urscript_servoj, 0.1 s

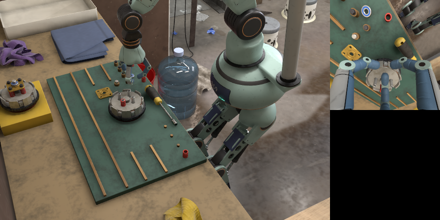R joints 7 14 116 3 40 -120, 404 -47 106, 1 1 -100, -37 93 0, 26, tips 0 -21 133, 18 10 133, -18 11 133. Torso joints 228. Base. Camera 785 989 940, -33 -67 -67, -90 44 0
servoj([0.1162, 0.2525, 2.0179, 0.0445, 0.6956, -2.0952])
rq_move(208)
set_thumb([0.000, -0.021, 0.133])
set_index([0.018, 0.010, 0.133])
set_middle([-0.018, 0.011, 0.133])
set_torso([0.228])
set_base([0.000, 0.000, 0.0000])

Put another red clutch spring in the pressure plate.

servoj([0.2183, 0.2042, 2.1110, 0.0635, 0.6614, -2.2733])
set_base([0.000, 0.000, 0.0001])
